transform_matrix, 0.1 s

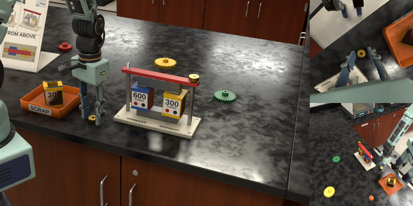R 398 129 26, 1 -1 -100, -17 99 -1, 46. Base. Camera -178 -747 649, 60 64 -48, 74 -67 5
matrix: -0.986 -0.168 0.006 0.398 -0.168 0.986 -0.006 0.129 -0.005 -0.007 -1.000 0.026; gripper: 0.046
base: 0.000 0.000 0.000

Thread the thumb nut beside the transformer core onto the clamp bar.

matrix: -0.986 -0.168 0.006 0.398 -0.168 0.986 0.003 0.129 -0.006 0.002 -1.000 0.026; gripper: 0.006
